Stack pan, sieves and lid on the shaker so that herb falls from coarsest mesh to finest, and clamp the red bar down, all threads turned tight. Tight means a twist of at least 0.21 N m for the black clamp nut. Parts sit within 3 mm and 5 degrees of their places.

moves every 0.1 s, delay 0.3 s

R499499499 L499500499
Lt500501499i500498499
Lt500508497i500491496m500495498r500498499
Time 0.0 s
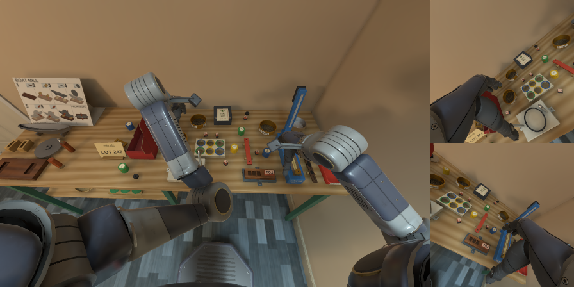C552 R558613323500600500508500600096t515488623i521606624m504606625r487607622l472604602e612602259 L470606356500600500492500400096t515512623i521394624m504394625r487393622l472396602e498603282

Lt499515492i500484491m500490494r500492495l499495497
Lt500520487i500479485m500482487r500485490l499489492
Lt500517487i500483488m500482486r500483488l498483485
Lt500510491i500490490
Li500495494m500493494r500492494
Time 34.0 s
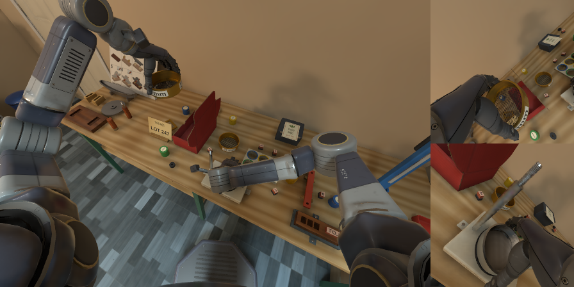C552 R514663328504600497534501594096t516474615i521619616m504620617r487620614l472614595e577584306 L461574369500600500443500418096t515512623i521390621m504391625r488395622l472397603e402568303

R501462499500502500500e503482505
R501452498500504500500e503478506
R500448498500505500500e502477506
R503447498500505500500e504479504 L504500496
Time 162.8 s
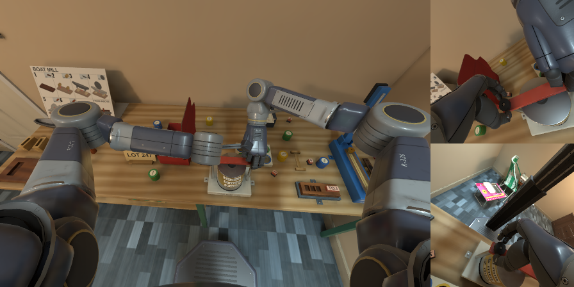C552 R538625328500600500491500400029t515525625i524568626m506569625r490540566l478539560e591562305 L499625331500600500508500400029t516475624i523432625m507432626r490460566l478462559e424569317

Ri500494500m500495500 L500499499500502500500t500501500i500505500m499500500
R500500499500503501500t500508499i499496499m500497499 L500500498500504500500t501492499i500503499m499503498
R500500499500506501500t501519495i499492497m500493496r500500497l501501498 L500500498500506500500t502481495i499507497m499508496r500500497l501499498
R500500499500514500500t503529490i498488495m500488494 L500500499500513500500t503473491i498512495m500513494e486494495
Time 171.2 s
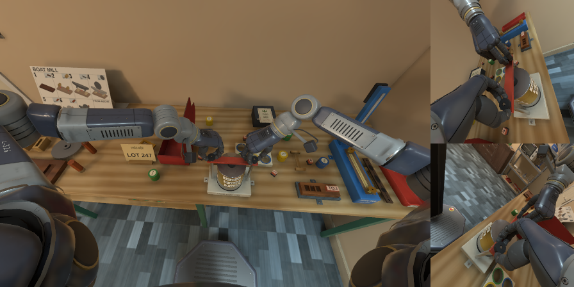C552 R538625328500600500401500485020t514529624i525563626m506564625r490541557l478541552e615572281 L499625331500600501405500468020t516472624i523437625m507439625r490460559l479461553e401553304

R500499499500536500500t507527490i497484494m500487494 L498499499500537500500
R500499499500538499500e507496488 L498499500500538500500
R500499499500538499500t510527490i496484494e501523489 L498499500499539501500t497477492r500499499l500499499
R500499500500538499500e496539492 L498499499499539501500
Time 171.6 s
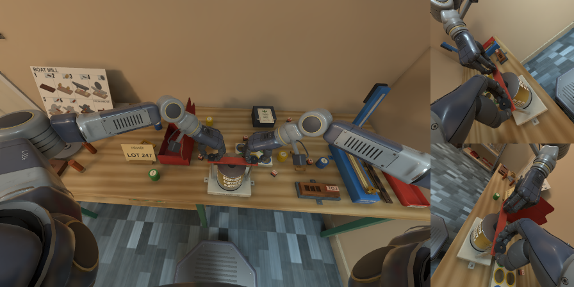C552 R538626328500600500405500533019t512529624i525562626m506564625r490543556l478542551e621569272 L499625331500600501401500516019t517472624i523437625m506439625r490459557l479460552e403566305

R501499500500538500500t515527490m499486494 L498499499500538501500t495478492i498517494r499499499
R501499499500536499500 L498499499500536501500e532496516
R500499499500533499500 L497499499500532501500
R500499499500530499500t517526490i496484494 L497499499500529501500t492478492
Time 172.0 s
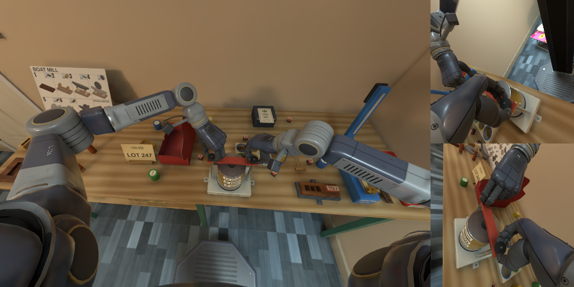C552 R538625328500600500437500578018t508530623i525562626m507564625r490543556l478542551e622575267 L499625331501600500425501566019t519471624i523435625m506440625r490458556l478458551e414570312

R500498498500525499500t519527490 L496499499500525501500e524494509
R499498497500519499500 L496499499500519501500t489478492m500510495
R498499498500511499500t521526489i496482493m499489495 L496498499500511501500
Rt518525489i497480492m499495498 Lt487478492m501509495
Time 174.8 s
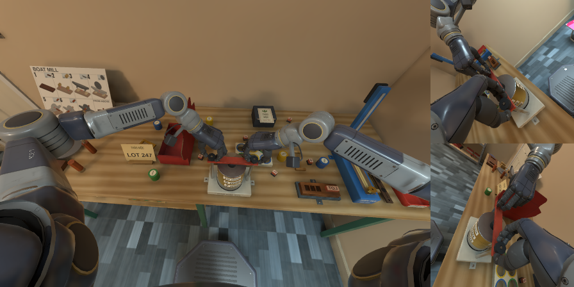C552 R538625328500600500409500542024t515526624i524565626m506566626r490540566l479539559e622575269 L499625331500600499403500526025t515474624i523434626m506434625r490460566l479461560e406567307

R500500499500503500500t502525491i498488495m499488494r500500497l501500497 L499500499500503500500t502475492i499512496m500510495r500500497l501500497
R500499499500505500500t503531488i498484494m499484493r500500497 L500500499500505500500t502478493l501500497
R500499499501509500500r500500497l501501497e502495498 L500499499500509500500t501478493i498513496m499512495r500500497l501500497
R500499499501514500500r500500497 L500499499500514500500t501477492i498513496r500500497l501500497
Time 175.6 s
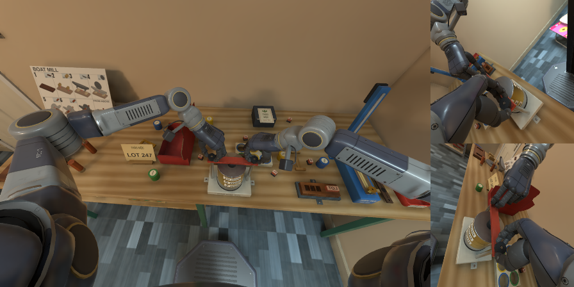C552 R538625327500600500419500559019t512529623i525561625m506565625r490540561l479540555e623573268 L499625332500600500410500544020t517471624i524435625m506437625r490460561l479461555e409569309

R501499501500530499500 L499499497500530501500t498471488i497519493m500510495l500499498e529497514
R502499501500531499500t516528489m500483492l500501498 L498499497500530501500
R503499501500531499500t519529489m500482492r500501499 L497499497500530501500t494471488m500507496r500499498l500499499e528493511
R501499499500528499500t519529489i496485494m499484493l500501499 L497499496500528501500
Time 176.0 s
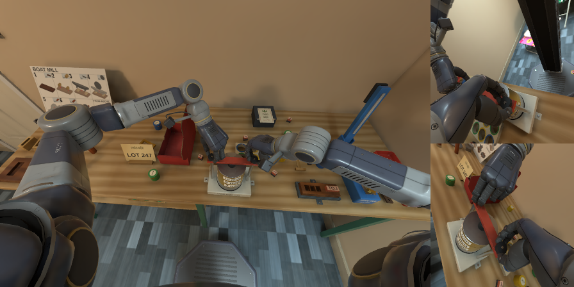C552 R537625327499600500450500586016t506531622i526559625m506565625r490540558l478540553e622576268 L500625332500600500436500577017t521470624i523434626m506441624r490460558l479461553e419570314

R500499498500518499500 L496499496500518501500t490472488i499522492m500505497r500499499l500499499
Rt520528489i495482493m499488495r500501499
Rt521528488i494481492m500489495 Lt488471488m500504498r499498499l500499499
hold
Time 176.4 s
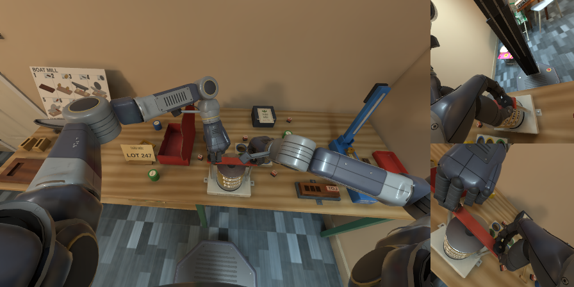C553 R538626327499600500488500599014t506532622i526562625m506561624r490541557l478541551e616582273 L500625331500600500470500595016t524470624i522433626m506444623r490459557l478460551e430568318

Rt523528488r499501500 Lt487471487m500503498
hold
R497498497 Lt486471487
R496498497t523529487i494479491
Lt486471487m500503498
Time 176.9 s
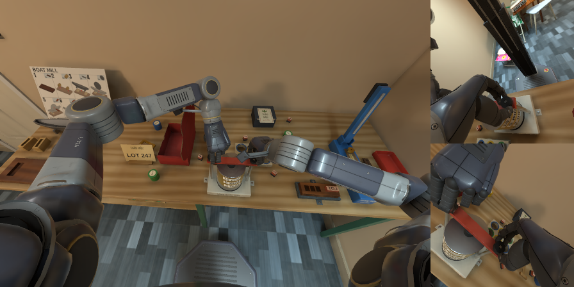C553 R538626328500600500490500599014t506532622i527562625m506560624r490542556l478542551e615583275 L500625331500600500472500596017t523470624i523433626m506443623r490457556l478458550e431568319

hold
Ri493478490 Lt486471487i497521493m501505498
hold
L497499497500500500500t492484495i498512497m501503499
L495499498500498501500t509502501i499501500m499499500
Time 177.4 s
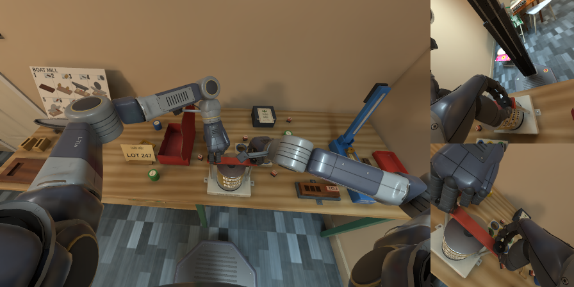C553 R538625327500600500490500599014t507532622i527562625m506560624r490543556l478542551e615583275 L500625331500600500472500596017t520470624i525434626m505442623r490457556l478458550e431568319

L494499500501495501500t512513505i499496501m499496501
L494499500501491500500t510512504i499495500m499495501
L494500499501483500500t509509502i500495500m500495501e483501495
L496500498501471500500t509507500i500494499m500491500r500501502l500501501e472501490
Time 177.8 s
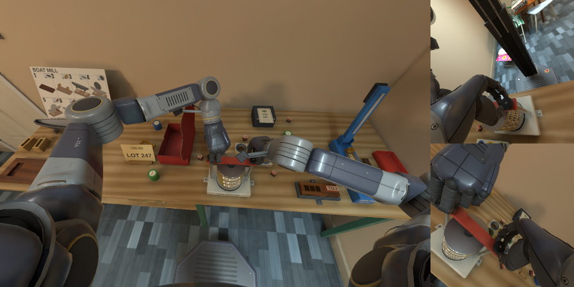C553 R538625328500600500490500599014t507532622i527562625m506560624r490543556l478542551e614583275 L500625331500600499471501596008t505462621i525435626m505444623r490457556l478458550e431568319

L497500498500462500500t506507501i499498500m501489501r500502504l501502505e466503486
L497499498500458499500t502505501m501490501r501503505l501501504
L498499498500458499500t498501501m501496501r500501506l501502504
L498499498501459499500t497499500r500500504l500501504e468496481
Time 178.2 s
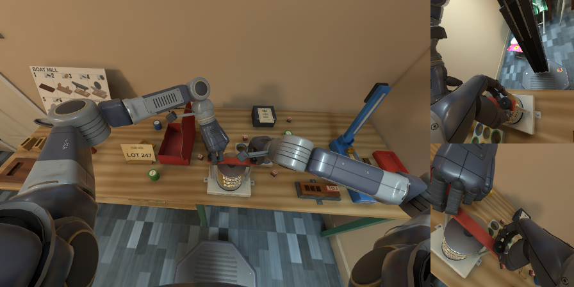C553 R538625328500600500490500599014t506532622i527562625m506560624r490543556l478542551e615583275 L499625331499600500442499581029t517475624i525428626m505435624r490457557l478459551e424568317

L499499498500467499500i500501499r500499503
L499499498500483499500r500500502l500499503
Lr500500502l501500502
hold
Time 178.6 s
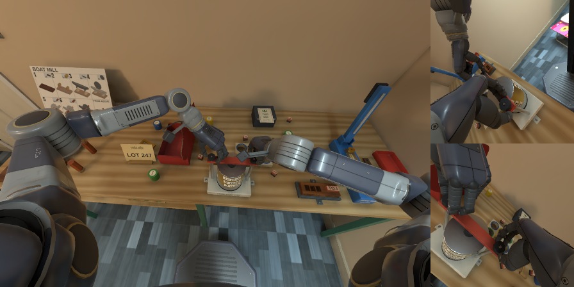C553 R538625328500600500490500599014t506532622i527562625m506560624r490543556l478542551e615583275 L499625331500600501406500533034t516478625i524429626m506429625r490459563l478461557e408568309

Lr500501501
hold
hold
L497499498
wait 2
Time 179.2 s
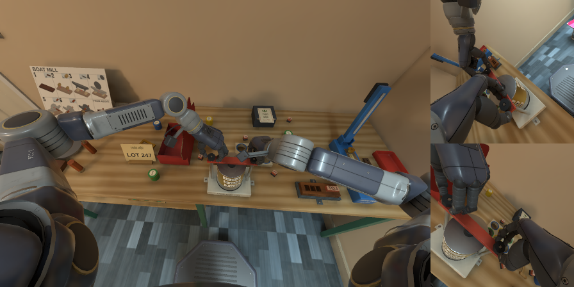C553 R538625328500600500490500599014t506532622i527562625m506560624r490543556l478542551e615583275 L499625331500600500403500525033t516477624i524429625m506429625r490460566l479461560e405567306

hold
Lt499495500i500504500m500504500
L498500498500501500500
Lt500495500i500504500m500505500
L499499499500501500500t500495500i500504500m500504500
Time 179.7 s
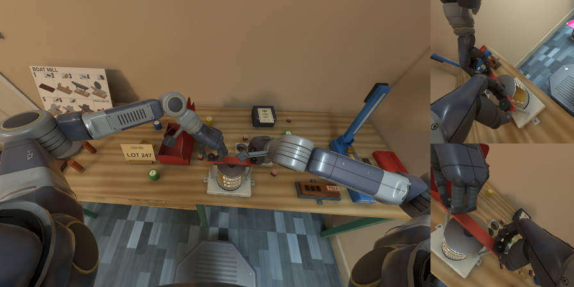C553 R538625328500600500490500599014t506532622i527562625m506560624r490543556l478542551e615583275 L499625331500600500403500525033t516477624i524430625m506429625r490460566l479461560e405567306

L499499499500501500500t501500500i500504500m500504500
L499499499500502500500t500501500i500504500m500499500
L499499499500503500500t500492498i499502500m500503499
L499500499500504500500t501479494i499507498m500508497r500499498l500499498
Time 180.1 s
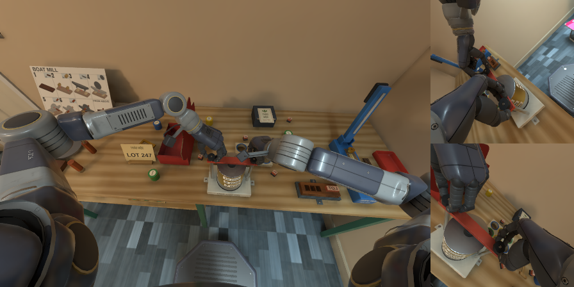C553 R538625328500600500490500599014t506532622i527562625m506560624r490543556l478542551e615583275 L499625331500600500404500527024t515473625i524435625m506434625r490460566l479461560e405568306

L498500499501508500500t502474492i498509497m500511496r500500497l501500497
L499499498501513500500t502475491i498510496r500500497l501500497
L499499498500520500500t501475491i498511496m499512495r500500497l501500497e517502511
L499499498499526500500t500472489i499514495m499513494r500500497
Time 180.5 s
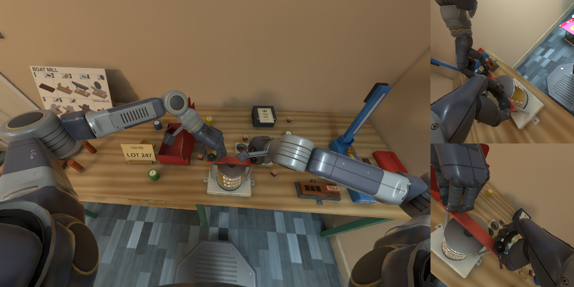C552 R538625328500600500490500599014t506532622i527562625m506560624r490543556l478542551e615583275 L499625331500600500405500532021t516471624i524436625m506435625r490459565l479461558e406568307

L499499498500529500500t499470487i499515495m500514494r500500497l500500498
L499499498500530500500r500500497l500500498e527497515
L499499498500530500500t494471488m501511495l500500498
L498499497500530500500t491471488i498516495r500499497l500499498
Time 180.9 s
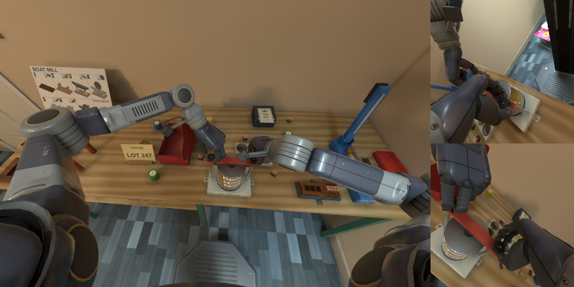C553 R538625328500600500490500599014t506532622i527562625m506560624r490543556l478542551e615583275 L499625331500600500420500560018t520469624i524435625m505437624r490460561l479461555e412569311

L497499497500530500500t487471488i498517494m500509496
L497499498500528500500e527494510
L498499498500518501500t484473488i497514495r499499499l500499499
Lt481474488m502510495
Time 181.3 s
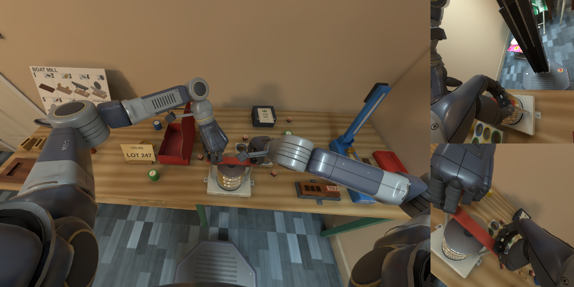C553 R538625328500600500490500599014t506532622i527562625m506560624r490543556l478542551e615583275 L499625331501600500453500588016t527468624i524436625m505438624r490459558l479460552e423569316

L497499498500502500500
Lt480473487r500498499l500499499
hold
Lt492478491i498512496m501507497r500499500
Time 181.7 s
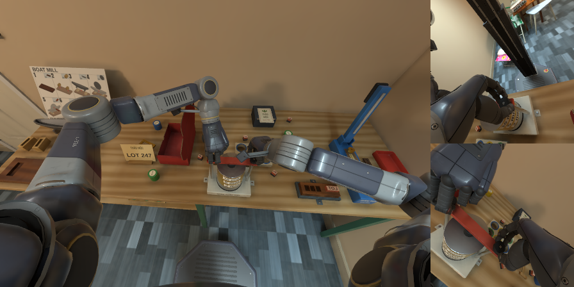C553 R538625327500600500490500599014t506532622i527562625m506560624r490543556l478542551e615583275 L499625331500600500472500596015t527467624i524435625m504439624r490458556l478459551e430567319

L497499497500499500500t497492498i499504499m500503499r500501500l500500501
L497499497500497500500t501500500i500499500m500499500l500501501
L497499497501494500500t501502500i500498500m500498500r500501500
L497499497501488500500t500502500i500497500m500496500
L497499497500476501500t500503500i500496500m500495500e479503492
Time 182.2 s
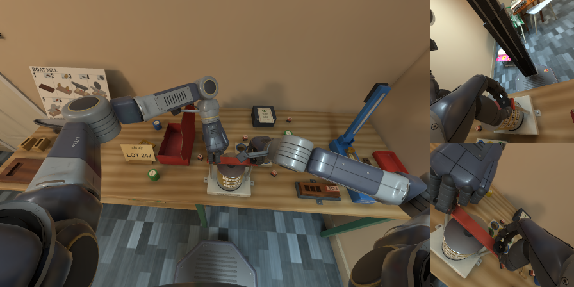C553 R538625327500600500490500599014t507532622i527562625m506560624r490543556l478542551e615583275 L499625331500600499471501596018t520469624i524434625m504438624r490457556l478458551e430567318

L497500498500465500500t497506500m501493501r500500503l500500502
L498500499500460500500t495506500m502495501r500501504l501501503e465502484
L499499499500459500500t495503500r500501507
L499499499501459500500l501501505
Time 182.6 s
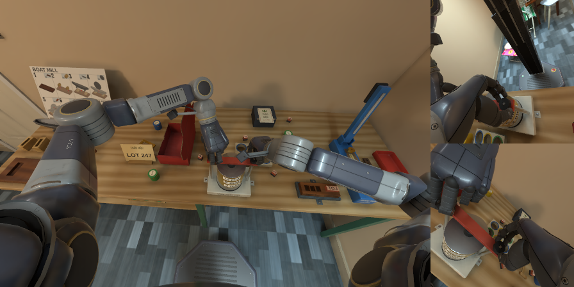C553 R538625328500600500490500599014t506532622i527562625m506560624r490543556l478542551e615583275 L499625330500600500453500588026t521473624i524431625m504434624r490458556l478459551e424568317

L499499499501461499500r500500504e472496482
L499499499500476499500r500500502l501501504
L498499498r500500502l500500502
L499499499500499500500
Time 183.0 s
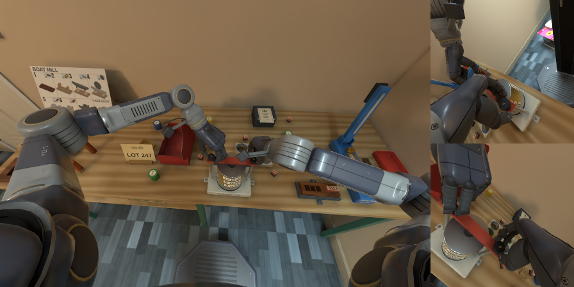C553 R538625328500600500490500599014t506532622i527562625m506560624r490543556l478542551e615583275 L499625331499600500411499545034t516478624i524429625m506430625r490459563l478460555e410569309

L499499499l500500501
hold
Lt499496500i499504500m500504500
Lt499495500i499505500
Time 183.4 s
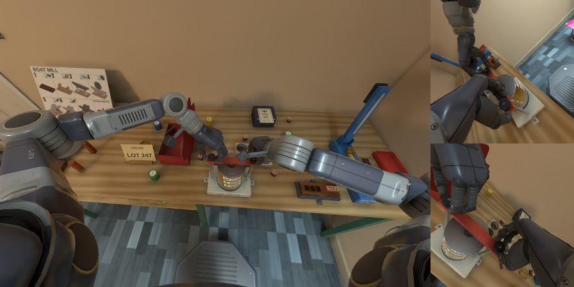C553 R538626328500600500490500599014t506532622i527562625m506560624r490543556l478542551e615583275 L499625331499600500403499525034t516478624i524429625m506430625r490459566l478461559e405568307

L498500499500501500500t500495500i500505500m500504500
Lt500495500i500505500m500504500
L499499498500501500500t500496500i500501500m500504500
Lt500495499i499503499m500502499
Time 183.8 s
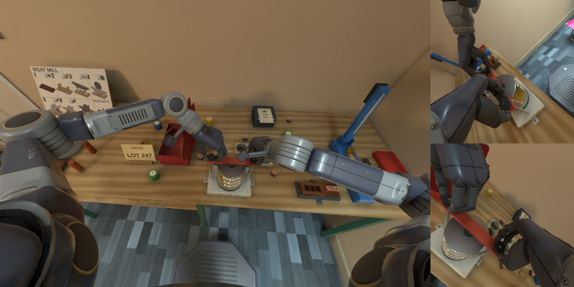C553 R538625328500600500490500599014t506532622i527562625m506560624r490543556l478542551e615583275 L499625331499600500403499525026t515474624i523433625m506433625r490459566l479461560e405567307

L499500499501502500500t502483494i499508497m500507497r500500498l500500498
L498500499501503499500t503477492i499511497m500509496r500500497l501500497
L499499499500505499500i499511497m500509496
L499499498500508500500t501477492i498512497m500510496r500500497l501499497
